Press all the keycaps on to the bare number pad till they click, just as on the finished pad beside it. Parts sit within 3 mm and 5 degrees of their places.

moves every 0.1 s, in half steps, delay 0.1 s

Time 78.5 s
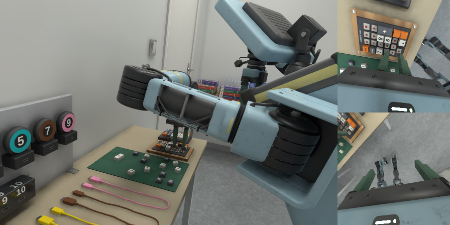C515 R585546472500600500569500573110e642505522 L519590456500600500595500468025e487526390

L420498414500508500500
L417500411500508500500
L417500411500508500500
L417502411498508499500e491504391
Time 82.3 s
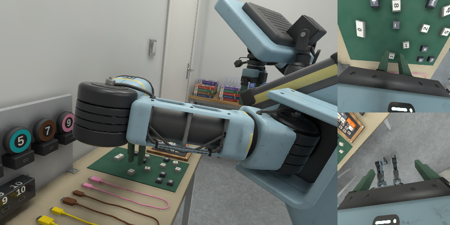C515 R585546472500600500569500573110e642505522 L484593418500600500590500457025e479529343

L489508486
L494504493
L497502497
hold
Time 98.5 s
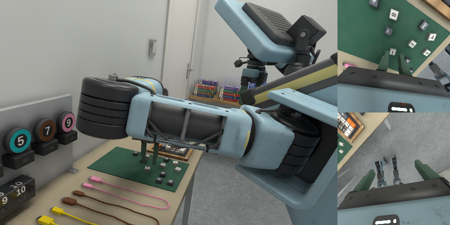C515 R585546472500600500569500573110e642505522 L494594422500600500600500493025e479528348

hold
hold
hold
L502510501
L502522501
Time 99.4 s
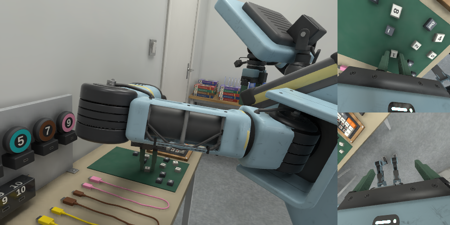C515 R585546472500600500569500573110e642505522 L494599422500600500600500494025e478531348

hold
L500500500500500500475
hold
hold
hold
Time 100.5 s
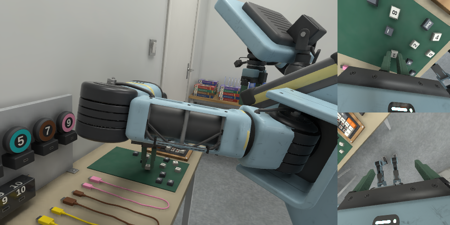C515 R585546472500600500569499573110e642505522 L494596422500600500600500491017e479529348

L539474556500582500500e502484564
L548484569500598500500e506484581
L552492575500606500500e510490587
L550496575502608501500
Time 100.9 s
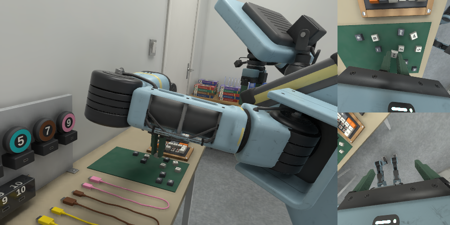C515 R585546472500600500569499573110e642505522 L502590434500600499579500438017e479526361

L553500574501608498500
L550502570500604500500
L543506561500590500500e522504569
L535508550500574500500
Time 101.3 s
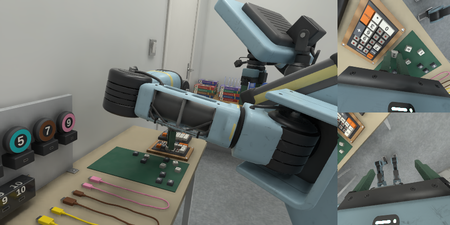C515 R585546472500600501569499573110e642505522 L513590450500600500511500401017e483527380

L523508532501548498500
L512508516503528499500
L503502508502512501500
hold
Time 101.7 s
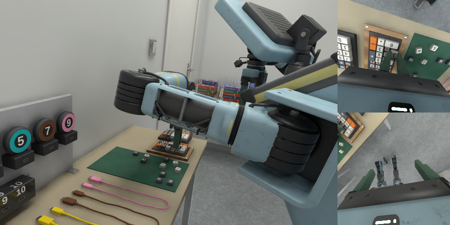C515 R585546472500600500569499573110e642505522 L519591457500600500472500404017e486528388

L502500501
hold
L500502500
L499510497
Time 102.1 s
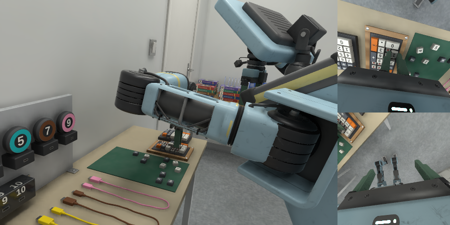C515 R585546472500600500569500573110e642505522 L519591458500600500470500405017e486528389

L499518497
L500518500
L500512500
hold
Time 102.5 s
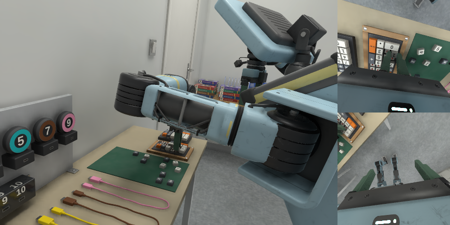C515 R585546472500600500569500573110e642505522 L519594457500600500470500404017e486530389

hold
L500502500500500500510
L500502500500500500507
hold
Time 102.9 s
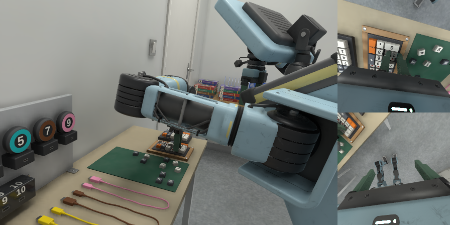C515 R585546472500600500569500573110e642505522 L519595457500600500470500404026e486530389

hold
L500498500
L503490499
L504484500
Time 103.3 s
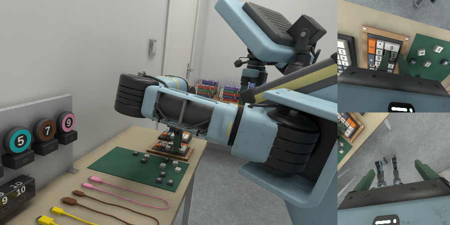C515 R585546472500600500569500573110e642505522 L519595457500600500470500404024e486530389

L504488500
hold
hold
hold
L500500500500500500476
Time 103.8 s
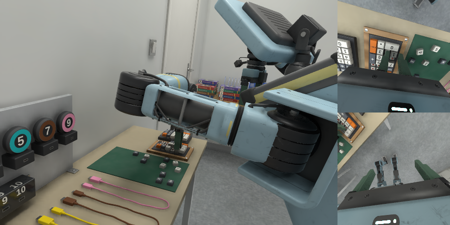C515 R585546472500600500569500573110e642505522 L520593457500600500470500404024e486529389

hold
hold
hold
L500504500
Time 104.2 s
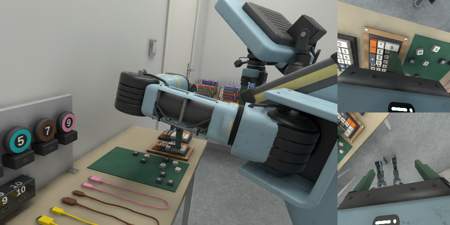C515 R585546472500600500569500573110e642505522 L520593457500600500470500404000e486529389

L500514500
L500524500
L500530500
L500534500
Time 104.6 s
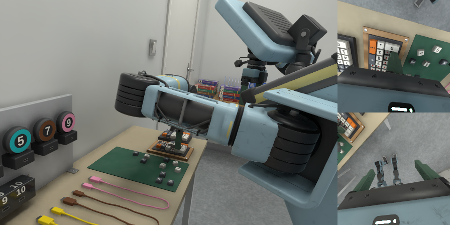C515 R585546472500600501569499573110e642505522 L520594457499600501470501404000e486530389

hold
hold
L498512499
L499494497498504499525
L499486488498518499500
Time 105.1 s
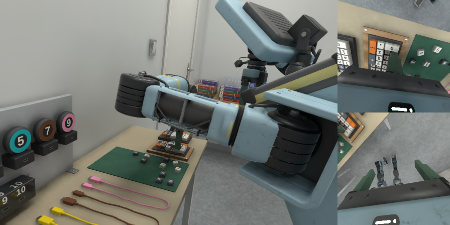C515 R585546472500600500569500573110e642505522 L520594457500600500470500405000e486530389

L499480478500534500500e492488479
L496484463500558500500e488490468
L493490451500578500500e482494453
L494498445500590500500e482500451
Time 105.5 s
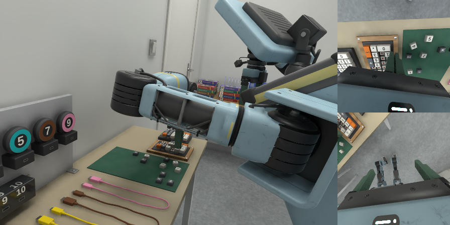C515 R585546472500600500569500573110e642505522 L519590451500600500440500420009e484528385

L495504443500594500500e483504449
L496512450498584499500e485508454
L496518459498566499500
L496518474500542500500
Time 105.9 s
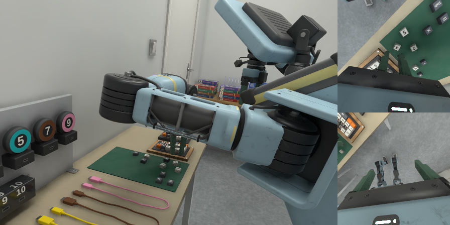C515 R585546472500600500569500573110e642505522 L518592440500600500404500472025e481529374

L498516486500524500500
L501510494500512500500
hold
hold
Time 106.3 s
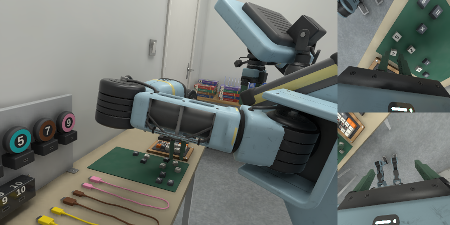C515 R585546472500600500569500573110e642505522 L518595437500600500401500489025e480532371

hold
L499512502
L499522502
L500522500
L500514500
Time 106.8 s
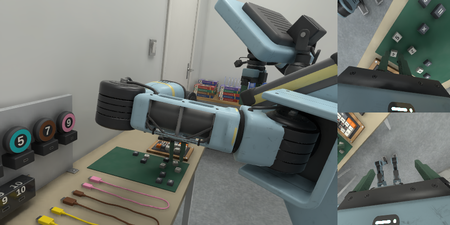C515 R585546472500600500569500573110e642505522 L518597437500600500401500488025e480533371

L500508500
hold
L500500500
L500500500500500500475
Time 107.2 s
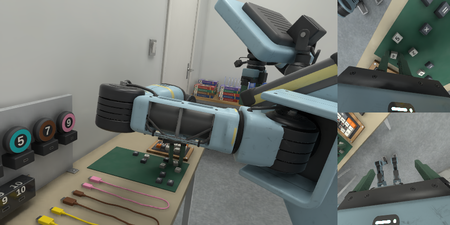C515 R585546472500600500569500573110e642505522 L518599437500600500401500488025e480534371

hold
hold
hold
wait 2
L499484502500498500500
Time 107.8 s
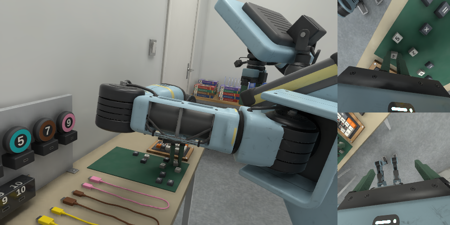C515 R585546472500600500569500573110e642505522 L518599437500600500401500488017e480534371

L500470504500492500500
L497462516500474500500
L497464531500454500500e508476526
L496474544498434499500e512480538
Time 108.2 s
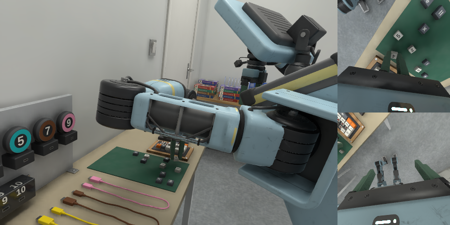C515 R585546472500600500569499573110e642505522 L517594439500600500402500479017e480532372

L494484554500420500500e514486543
L492494558500414500500e515496546
L493500556500414500500e516498544
L494506548500426500500e515498540
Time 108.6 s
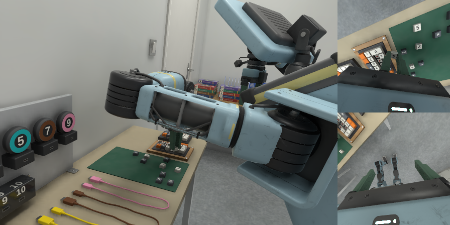C515 R585546472500600500569499573110e642505522 L516590450500600500428500430017e483528381

L494506539502442501500
L496508524502460501500
L498506514502478501500
L499504506500490500500
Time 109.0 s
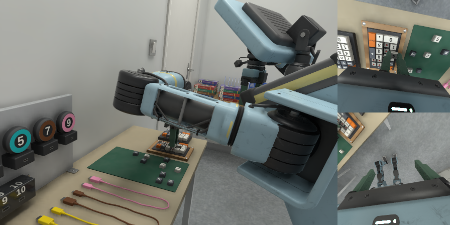C515 R585546472500600500569499573110e642505522 L515591458500600500466500406017e486528388

hold
hold
L501510498
L501518498
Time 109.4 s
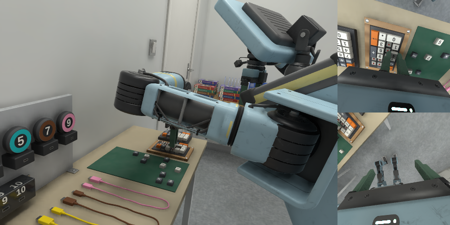C515 R585546472500600500569500573110e642505522 L515592459500600500470500404017e486529388

L500518500
L500510500
L500504500
L500504500
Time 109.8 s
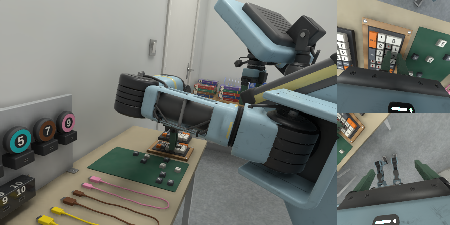C515 R585546472500600500569500573110e642505522 L515594459500600500470500405017e486530388

hold
hold
L500500500500500500510
L500500500500500500507
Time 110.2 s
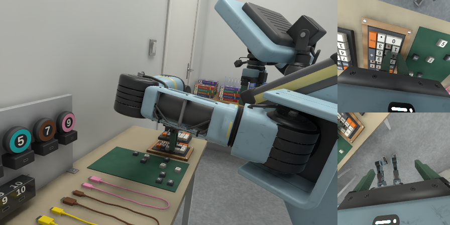C515 R585546472500600500569500573110e642505522 L515595459500600500470500405017e486531389

hold
hold
hold
L500492500
L500484500
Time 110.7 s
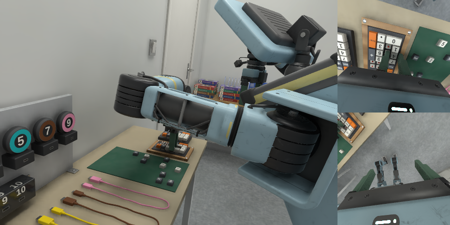C515 R585546472500600500569500573110e642505522 L515595459500600500470500405024e486531389

L500486500
hold
hold
hold
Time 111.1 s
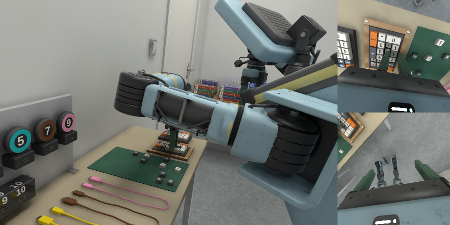C515 R585546472500600500569500573110e642505522 L515593459500600500470500405024e486529388

L500500500500500500476
hold
hold
hold
hold
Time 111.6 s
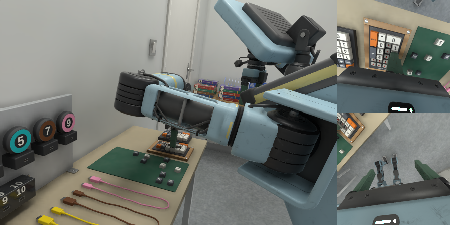C515 R585546472500600500569500573110e642505522 L515593459500600500470500405000e486529388

hold
L500506500
L500516500
L500524500
L500530500
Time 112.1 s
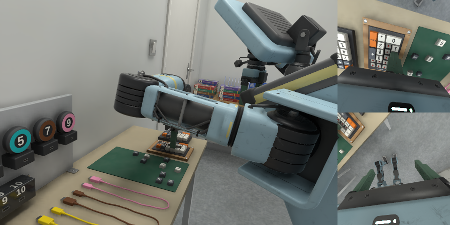C515 R585546472500600501569500573110e642505522 L515594459500600500470500405000e486530388

L500534500
hold
hold
L500514500
L501494498498504499525
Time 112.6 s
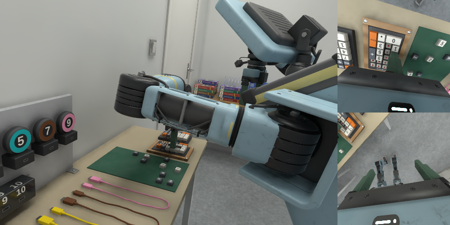C515 R585546471500600501569499573110e642505522 L515594459500600500470500405000e486530388

L501486487500518500500
L503482473502536501500
L505484454500562500500e486490463
L507490440500586500500e485488454
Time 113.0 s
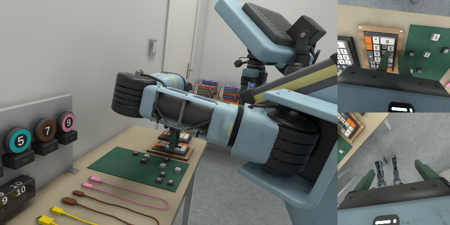C515 R585546472500600500569500573110e642505522 L516591455500600500452500412025e485530386

L509494430500598500500
L510498428500602500500
L509506425498604499500
L508504427498604499500
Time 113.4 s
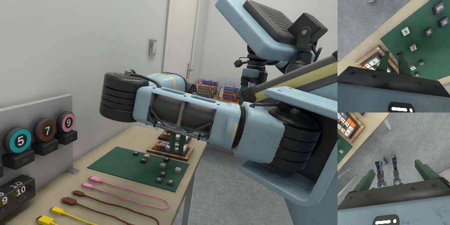C515 R585546472500600500569500573110e642504522 L518590440500600501405500467025e481529374

L508512438500588500500e491504450
L506518452500572500500
L505518469497548501500
L504514482497526501500
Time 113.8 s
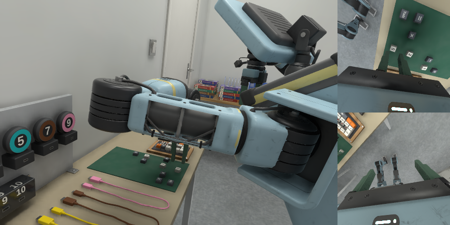C515 R585546472500600500569500573110e642505522 L519593427500600501404500528025e479531363

L501510492500510500500
hold
L500500500500500500500
hold
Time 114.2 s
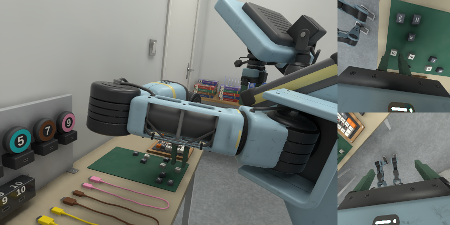C515 R585546472500600500569500573110e642505522 L520595426500600500406500535025e478532361

L499502502
L499512502
L500522500
L500520500
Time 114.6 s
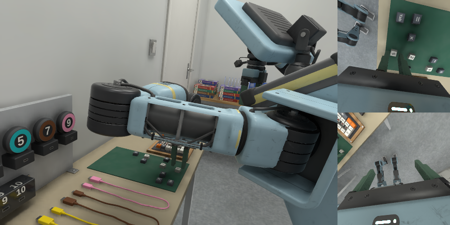C515 R585546472500600500569500573110e642505522 L520596426500600500406500535025e478532362

L500514500
L500508500
hold
hold
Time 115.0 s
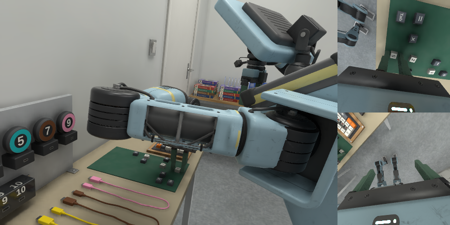C515 R585546472500600500569500573110e642505522 L520599426500600500406500535025e478534362

L500500500500500500475
hold
hold
hold
hold
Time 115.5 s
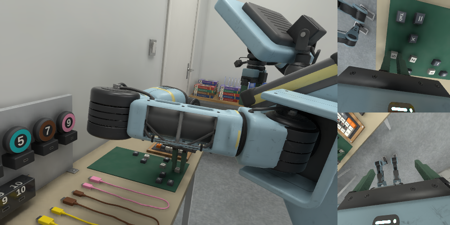C515 R585546472500600500569500573110e642505522 L520599426500600500406500535017e478534362

hold
L500484500500498500500
L498470504500492500500
L499464513500472500500
L499466522500448500500
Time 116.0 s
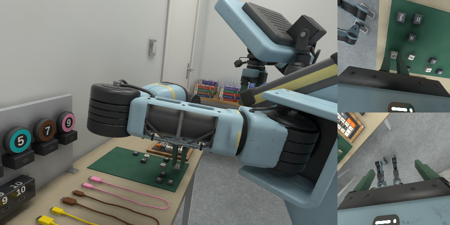C515 R585546472500600500569499573110e642505522 L519595427500600500405500530017e478533362

L497474531500424500500e507478529
L496482538500408500500e507482534
L497492540500402500500e505490533
L497498540500400500500e507494534
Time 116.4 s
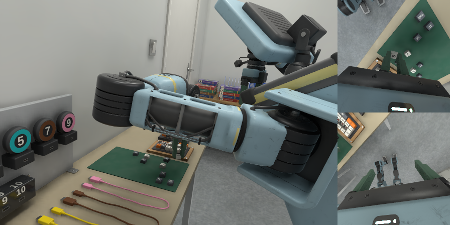C515 R585546472500600500569499573110e642505522 L519590434500600500404500471017e479529367

L497500540500398500500e506494531
L497500542502400501500e507494529
L497502540500400500500e508494532
L497500540500398500500
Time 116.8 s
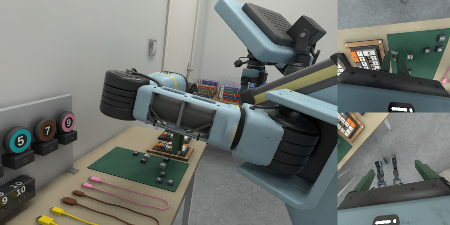C515 R585546472500600501569499573110e642505522 L518590443500600500450500414017e481528375

L497500540502400501500
L497498542502400501500
L496500540500400500500
L496500540500400500500e514492532
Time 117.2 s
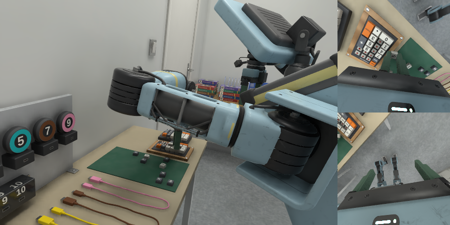C515 R585546472500600501569499573110e642505522 L517590451500600500523500403017e484527382

L497502540502400501500e513488530
L497502540502402501500e515492531
L498506534500416500500
L497506527500432500500
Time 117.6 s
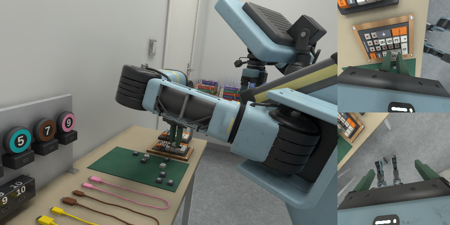C515 R585546472500600500569499573110e642505522 L517590460500600500582500443017e487526389

L499508517500456500500
L500506509502474501500
hold
L500500500500498500500
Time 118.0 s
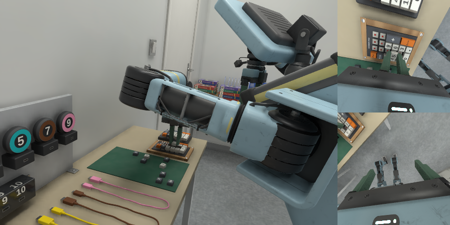C515 R585546472500600500569499573110e642505522 L516591463500600500595500470017e488526393

hold
hold
L500510500
L500520500
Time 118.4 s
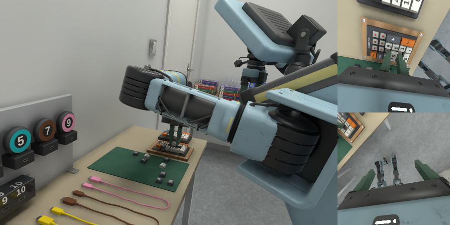C515 R585546472500600500569500573110e642505522 L516592463500600500595500470017e488526393

L500518500
L500512500
hold
hold
